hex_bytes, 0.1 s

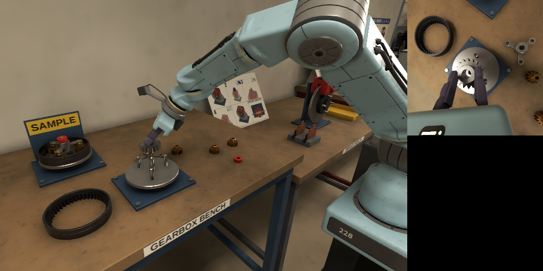R -140 284 611, -63 77 0, -1 0 100, 31. Base. Camera 431, 0 42 91, 100 -1 0

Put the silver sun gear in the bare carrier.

7E57FE81A800800800FFF800800800
